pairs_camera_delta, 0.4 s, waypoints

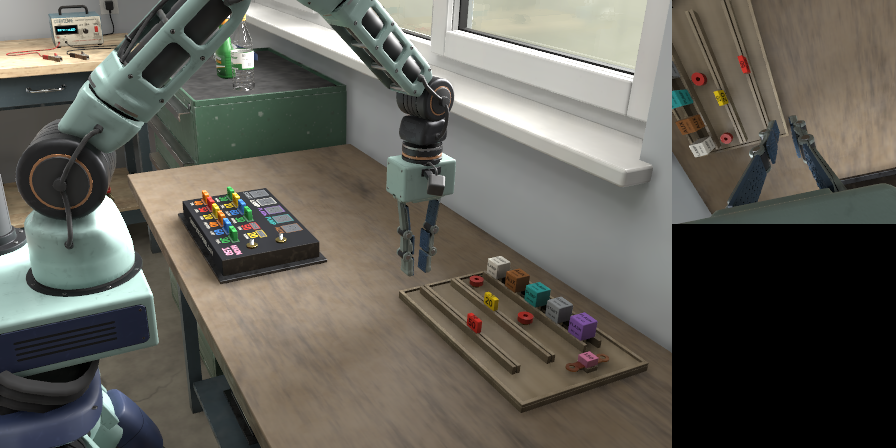R 136 62 1174, 0 91 40, -91 17 -38, 21. Base. Camera 645, 0 -91 -41

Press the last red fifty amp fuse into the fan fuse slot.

position x=+86 y=+50 z=-68 rotation rx=-0.2 ry=+0.2 rz=-0.2
